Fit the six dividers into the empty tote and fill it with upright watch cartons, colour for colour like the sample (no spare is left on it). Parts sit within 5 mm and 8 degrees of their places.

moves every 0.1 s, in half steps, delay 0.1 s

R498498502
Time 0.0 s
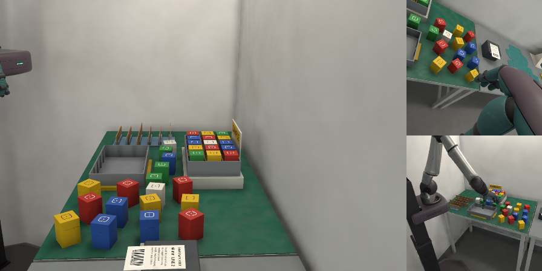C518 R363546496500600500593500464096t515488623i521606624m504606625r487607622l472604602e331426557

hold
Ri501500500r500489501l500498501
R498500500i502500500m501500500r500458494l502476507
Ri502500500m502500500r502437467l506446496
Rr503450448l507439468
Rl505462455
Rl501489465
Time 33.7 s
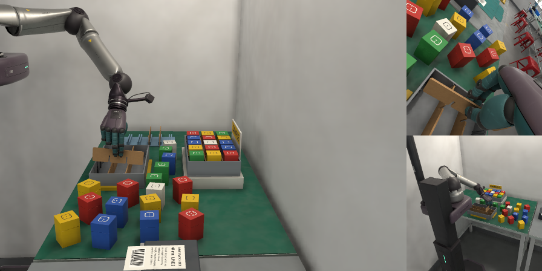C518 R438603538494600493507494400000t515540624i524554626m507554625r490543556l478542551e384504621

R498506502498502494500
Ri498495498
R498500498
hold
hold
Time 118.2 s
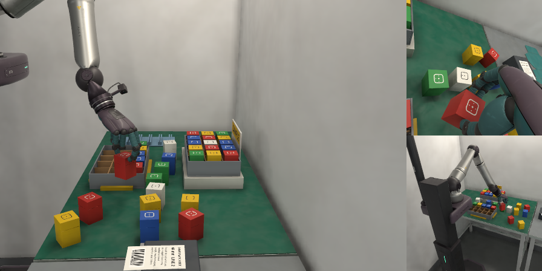C518 R448593509500600499584500446040t515519624i524574625m507574625r490541558l479539553e408463555

R447496633500466500500e475486589
R447498635502466500500e471490591
R447498635502466500500r499501499l500501499
R447498633502466500500
R447498633500466500500
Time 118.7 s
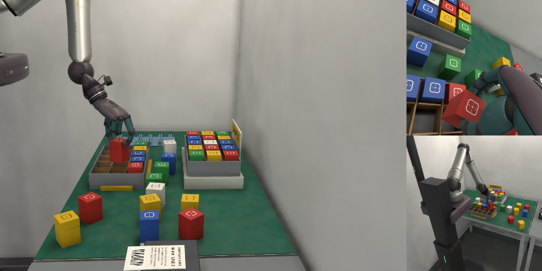C518 R438592537500600499595499467040t515519624i524574625m507574625r490542556l478541551e402460574

R447500633500468500500
R447500635500468500500
R449500636502468500500e442496587
R449498632500466500500
R449498628500468500500
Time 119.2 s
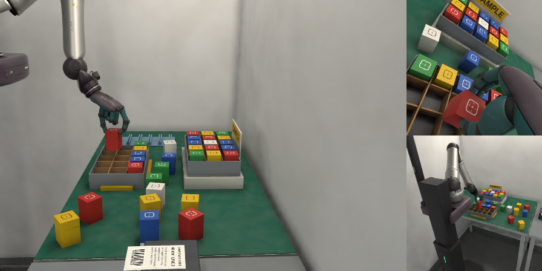C518 R428592565501600499600499490040t515519624i524574625m507574625r490543556l478541551e392458592

R454498612500472500500
R463500588502480500500
R477500553502488500500
hold
R496498508
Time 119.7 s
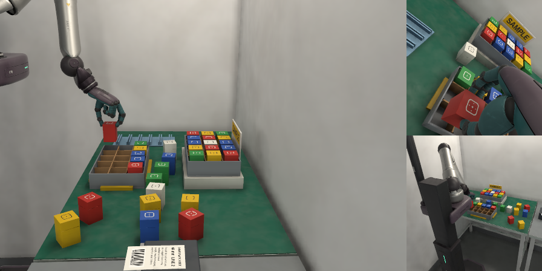C518 R421592584501600500600499506040t515519624i524574625m507574625r490543556l478541551e381458605

hold
hold
hold
R498520498
R498542498500500502500
R498572496
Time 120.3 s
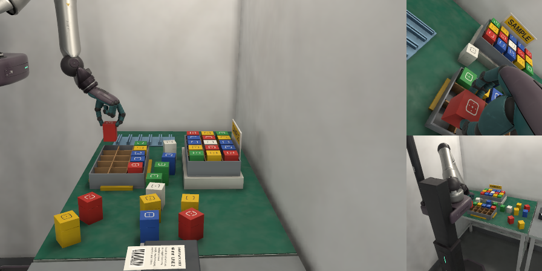C518 R421592585501600500600499507040t515519624i524574625m507574625r490543556l478541551e381458605

R500588498
R498586496e535596528
R498572496t501510498i500495499m499495499e525582523
R496544496t500503500i500498500m500498500
R496522498t500499500i500501500m500501500
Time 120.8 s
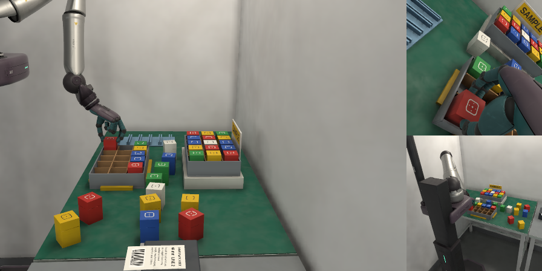C518 R421608585500600500600501507040t515519624i524574625m506574625r490543556l478541551e388475610

Rt500497500i500503500m500503500
Rt500496500i500505500m500505500
hold
Rm500502500r500499502l500499501
Rr500499504l500499503
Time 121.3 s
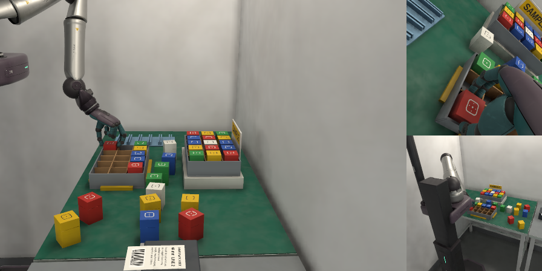C518 R420611585500600500600500507049t515515625i524579625m506579625r490543556l478541551e389478611

R500496498r501497505l501497504
R502478496500502500500r500499506l501499505
R506460494500508500500
R519454489500520500500r500501503l500500502
R533460482500534500500t500498500i500502500m500502500r500500502l500500502
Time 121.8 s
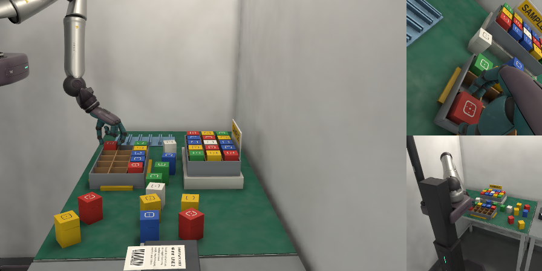C518 R421609585500600500600500505051t515514625i524580625m506580625r490540563l479539557e388475610

R545474476500542500500r500500502
R551484473500546500500m500502500l501500502
R553492473500548500500
R554496471500548500500
R553498473500548500500
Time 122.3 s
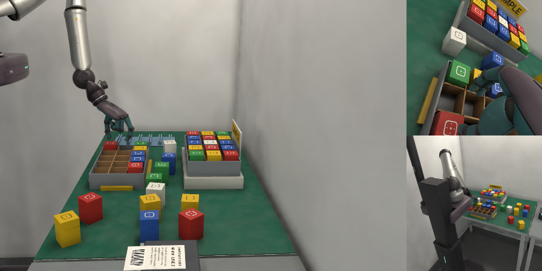C518 R430603580499600500597500478054t515512625i524581625m506582625r490541566l479539559e386470610

R555498473500548500500
R555498473500548500500
R555498473500548500500
R555498473500548498500
R555498473500548498500
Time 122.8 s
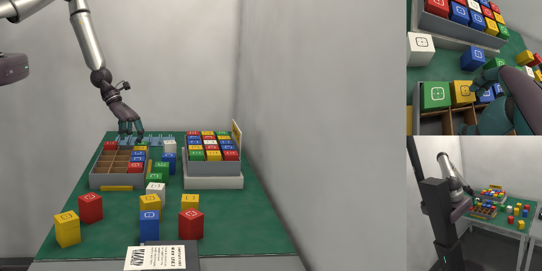C518 R442603575499600500584501446055t515512625i524581625m506582625r490541566l479539559e382476616

R555498473500546498500
R555498473500546500500
R555498473500546500500
R555498473500548500500
R555498473498548500500
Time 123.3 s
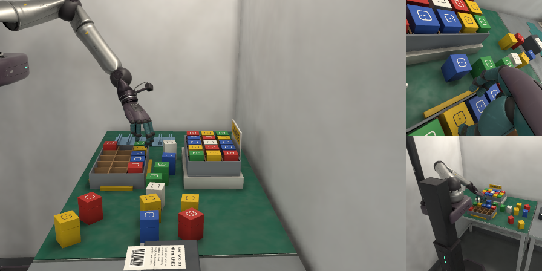C518 R453603569499600501561501421055t515512625i524581625m506582625r490541566l479539559e377494625

R556498471498548500500
R556498471500548500500
R556498471500548500500
R554498471500548500500
R554500471500546500500
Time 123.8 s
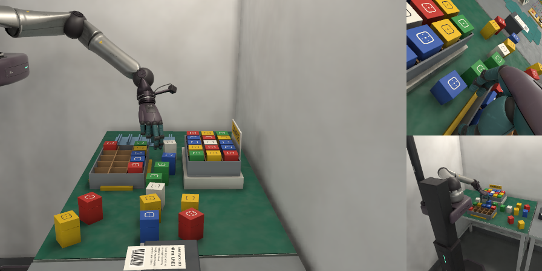C518 R465603564499600501531501405055t515512625i524581625m506582625r490541566l479539559e384509621

R552502471500546500500
R547504472500542500500
R531504480500530500500
hold
hold
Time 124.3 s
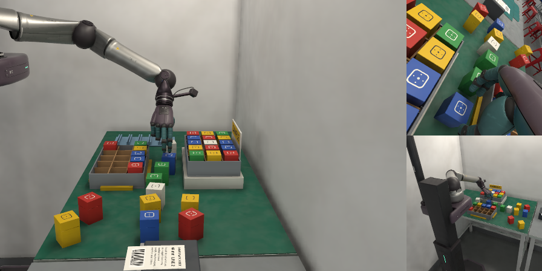C518 R476604559499600500500500400055t515512625i524581625m506582625r490541566l479539559e395516610

hold
hold
R500516498
R500532500
R498544500498500498500
